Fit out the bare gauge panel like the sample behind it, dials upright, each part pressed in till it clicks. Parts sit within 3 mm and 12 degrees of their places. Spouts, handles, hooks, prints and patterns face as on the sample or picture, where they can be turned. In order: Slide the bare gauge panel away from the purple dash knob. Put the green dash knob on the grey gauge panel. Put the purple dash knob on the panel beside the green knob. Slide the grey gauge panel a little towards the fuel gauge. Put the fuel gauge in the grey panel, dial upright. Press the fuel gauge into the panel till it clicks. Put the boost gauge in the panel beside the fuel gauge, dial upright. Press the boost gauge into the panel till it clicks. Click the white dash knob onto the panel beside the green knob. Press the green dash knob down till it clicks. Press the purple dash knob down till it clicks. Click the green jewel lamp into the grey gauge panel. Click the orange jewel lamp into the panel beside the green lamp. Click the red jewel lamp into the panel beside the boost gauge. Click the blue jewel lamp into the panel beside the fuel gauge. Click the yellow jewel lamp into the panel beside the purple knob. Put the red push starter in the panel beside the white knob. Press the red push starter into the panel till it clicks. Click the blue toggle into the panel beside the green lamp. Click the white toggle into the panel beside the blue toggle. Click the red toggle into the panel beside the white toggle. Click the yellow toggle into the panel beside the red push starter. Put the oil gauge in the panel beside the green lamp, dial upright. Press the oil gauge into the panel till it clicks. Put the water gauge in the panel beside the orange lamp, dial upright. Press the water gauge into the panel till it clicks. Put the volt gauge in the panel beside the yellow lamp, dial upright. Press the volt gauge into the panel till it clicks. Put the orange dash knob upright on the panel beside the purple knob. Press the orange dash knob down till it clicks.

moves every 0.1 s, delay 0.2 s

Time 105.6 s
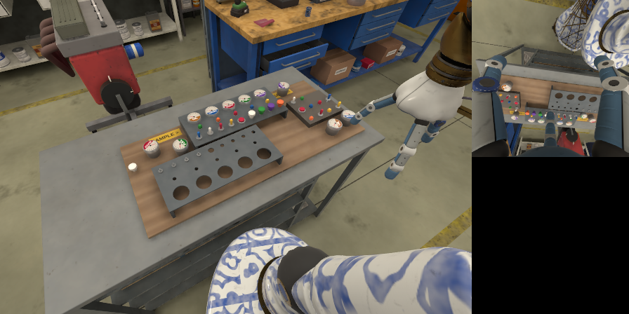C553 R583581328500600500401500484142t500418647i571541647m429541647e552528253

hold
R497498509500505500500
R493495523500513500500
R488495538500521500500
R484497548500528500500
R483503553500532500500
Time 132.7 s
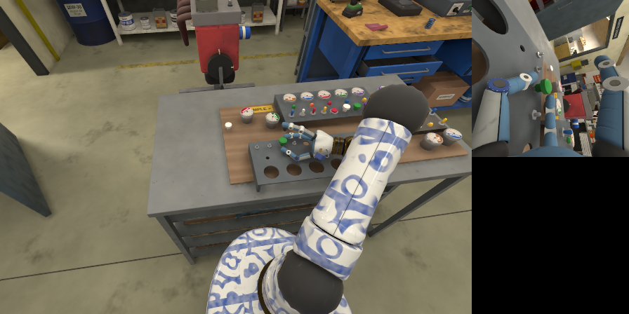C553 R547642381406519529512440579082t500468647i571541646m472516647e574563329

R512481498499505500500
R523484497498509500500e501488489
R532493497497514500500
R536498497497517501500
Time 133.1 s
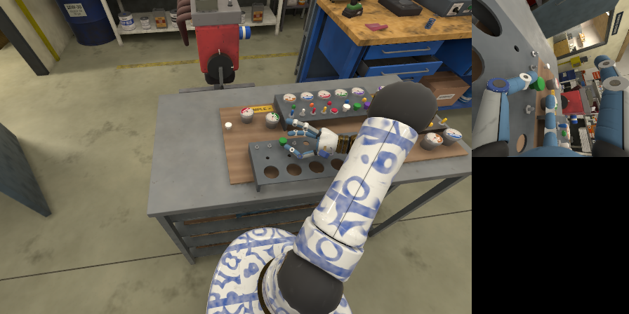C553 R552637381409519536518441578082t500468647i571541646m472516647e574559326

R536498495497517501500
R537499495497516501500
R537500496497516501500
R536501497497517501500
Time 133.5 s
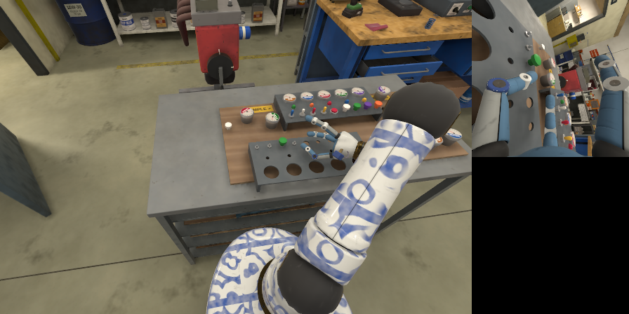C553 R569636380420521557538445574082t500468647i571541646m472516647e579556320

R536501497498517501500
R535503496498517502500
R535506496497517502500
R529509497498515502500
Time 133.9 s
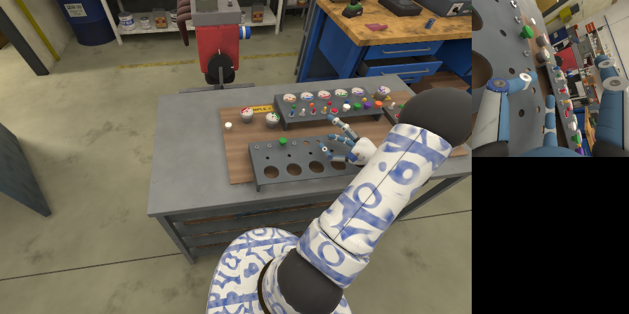C553 R587637379439522576559449562082t500468647i571541646m472516647e583556316

R522511498498512502500
R512508499499507501500
R504504500
hold
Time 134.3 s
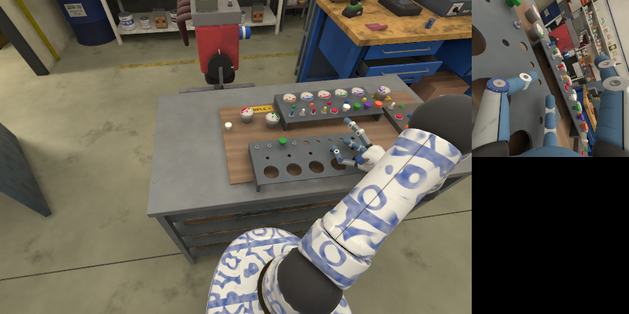C553 R595641378449522583568451555082t500468647i571541646m472516647e586557315

hold
hold
R497500504499501500500
R494500509498501499500
R493500513498501499500e490497507
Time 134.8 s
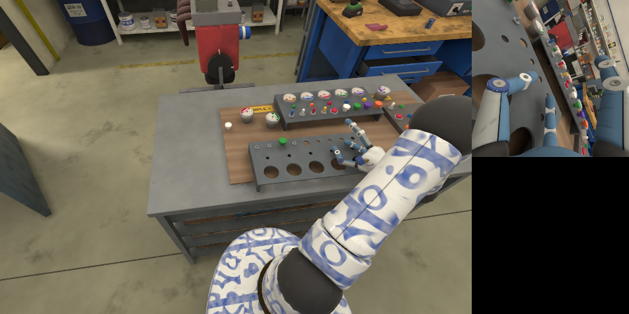C553 R595641379450522584568451554082t500468647i571541646m472516647e586557315

R493499514498501499500
R492499515498502499500
R491499516498502499500
R491500517497502499500
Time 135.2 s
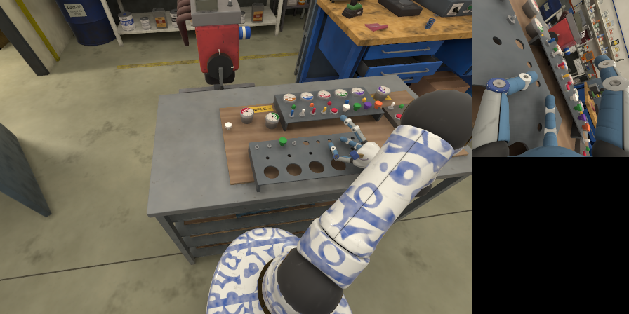C553 R592641385452526584569452554082t500468647i571541646m472516647e581556317

R491500518496502499500
R490499517496502499500
R490499518496503499500
R489499519496503498500
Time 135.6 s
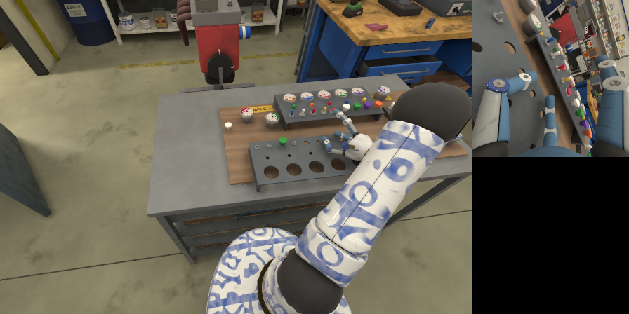C553 R587641393455531584570454555082t500468647i571541646m472516647e577554319

R489499520495503498500
R489499520494504498500
R489500520494505498500
R488501520493505497500
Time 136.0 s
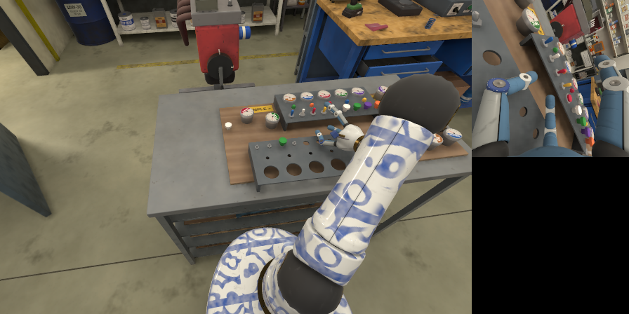C553 R583641400459537583571456555082t500468647i571541646m472516647e570551321

R489502520491506497500
R489504518488507496500
R490507516486508496500
R493511512486509495500
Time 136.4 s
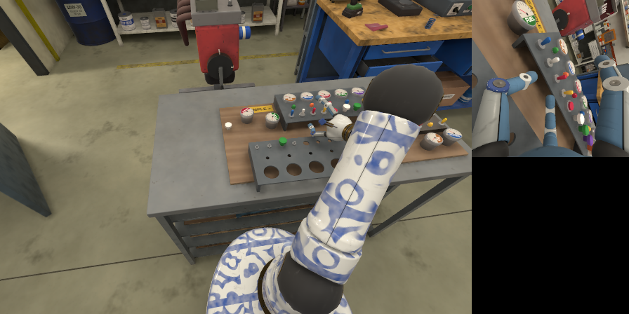C553 R578643409469551580574460554082t500468647i571541646m472516647e562548321

R496514507487509495500
R497516503488508495500
R498518502489507496500
R499519501491506497500
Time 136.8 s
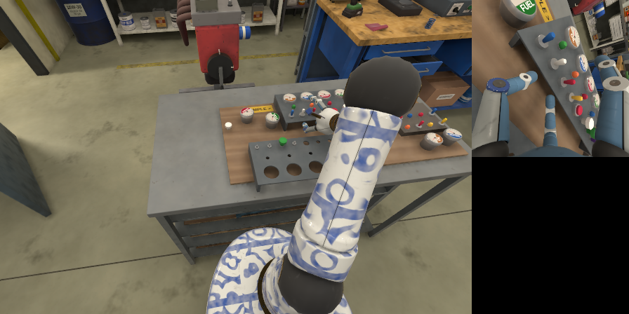C553 R577649413483567572578465552082t500468647i571541646m472516647e555547323

R499517502494505498500
R498511506499505499500
R497504511505504500500
R497501513508504500500
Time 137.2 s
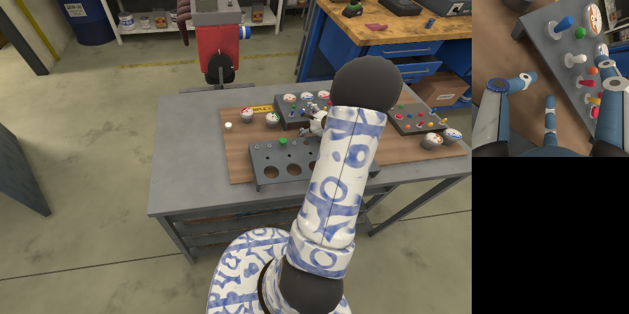C553 R576656414490574567580467549082t500468647i571541646m472516647e552549326

R498500512508505500500
R499499507
hold
hold
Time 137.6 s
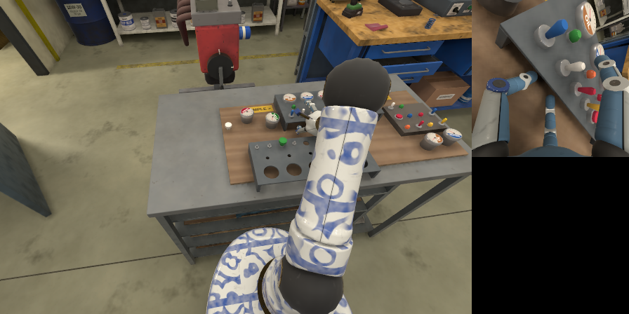C553 R575656419494567574584463540082t500468647i571541646m472516647e551551329

hold
hold
R500500504504503501500
R499500508507506501500
R498501510509508500500
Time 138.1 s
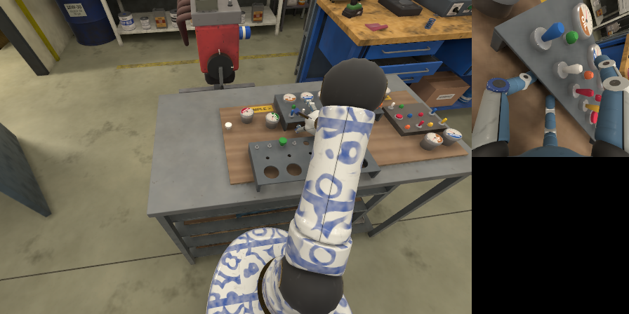C553 R575656419495566575584462539082t500468647i571541646m472516647e550552330

R496501511511509499500
R497502511514507499500
R500502512516503499500
R503502513515497499500
